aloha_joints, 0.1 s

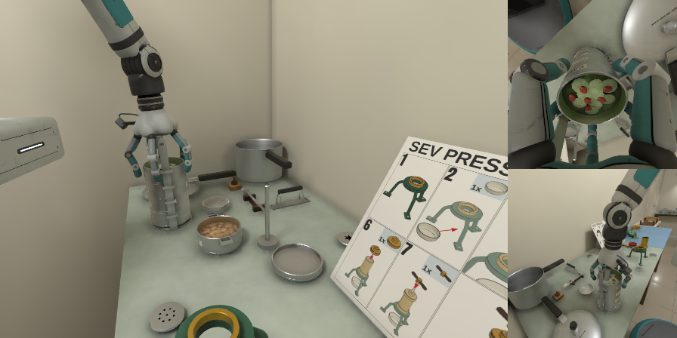R joints -59 24 124 -4 30 42, 296 374 157, 6 2 -100, 94 34 6, 110, tips 0 -64 147, 60 -20 147, 37 50 147, -37 51 147, -60 -20 147. Torso joints 774. Base. Camera 505 -295 373, 3 94 -33, 100 -4 -2
[-1.027, 0.411, 2.162, -0.075, 0.518, 0.739, 0.70, 0.000, -0.064, 0.147, 0.060, -0.020, 0.147, 0.037, 0.050, 0.147, -0.037, 0.051, 0.147, -0.060, -0.020, 0.147, 0.774, 0.000, 0.000, 0.000]

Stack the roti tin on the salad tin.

[-1.027, 0.365, 2.163, -0.070, 0.563, 0.732, 0.82, 0.000, -0.074, 0.147, 0.070, -0.023, 0.147, 0.043, 0.060, 0.147, -0.044, 0.059, 0.147, -0.070, -0.023, 0.147, 0.774, 0.000, 0.000, 0.000]
